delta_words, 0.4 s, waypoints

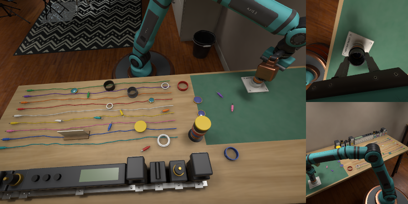R 532 579 507, 0 100 1, 61 1 -79, 46. Base. Camera 1432, -4 85 52, 100 5 0

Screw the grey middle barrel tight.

R right 0 tipaway 0 open 15 B500500500
